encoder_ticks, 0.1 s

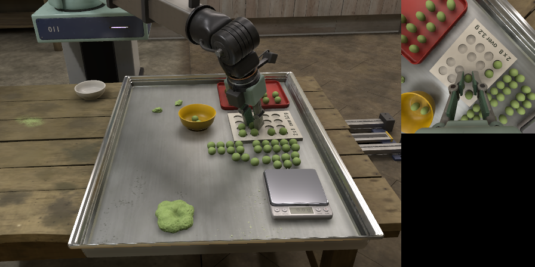R joints -36 85 143 141 21 -90 -101, 591 490 32, -26 25 -93, 70 72 -1, 17. Torso joints 253. Camera 1375 340 494, -85 3 -53, 4 100 -2
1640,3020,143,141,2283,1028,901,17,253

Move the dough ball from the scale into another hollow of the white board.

1640,3020,142,140,2280,1034,899,22,253
